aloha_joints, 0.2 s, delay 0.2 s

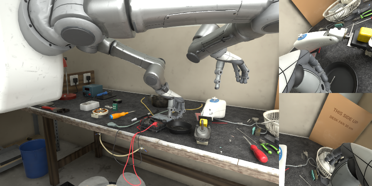R joints 63 81 -75 116 37 -73 107, 679 -430 243, 21 0 -98, 75 -64 16, 98, tips 9 -6 134, 25 108 135, 6 108 135, -11 109 131. L joints 89 5 -98 56 -111 40 -126, 641 -220 60, -1 1 -100, -85 53 1, 0, tips 18 -43 122, 19 -61 124, 7 -49 68, -11 -47 60. Torso joints 675. Camera -220 -582 389, 82 53 -22, 54 -84 -1
[1.558, 0.090, -1.709, 0.983, -1.941, 0.704, -2.198, 0.00, 0.018, -0.043, 0.122, 0.019, -0.061, 0.124, 0.007, -0.049, 0.068, -0.011, -0.047, 0.060, 1.101, 1.405, -1.305, 2.029, 0.646, -1.278, 1.872, 0.95, 0.009, -0.006, 0.134, 0.025, 0.108, 0.135, 0.006, 0.108, 0.135, -0.011, 0.109, 0.131, 0.675]

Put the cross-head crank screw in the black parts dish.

[1.499, -0.005, -1.720, 0.845, -1.955, 0.664, -2.230, 0.00, 0.018, -0.049, 0.120, 0.020, -0.055, 0.121, 0.007, -0.048, 0.068, -0.011, -0.047, 0.060, 1.101, 1.405, -1.305, 2.029, 0.647, -1.278, 1.872, 0.95, 0.009, -0.006, 0.134, 0.025, 0.108, 0.135, 0.006, 0.108, 0.135, -0.011, 0.110, 0.131, 0.675]
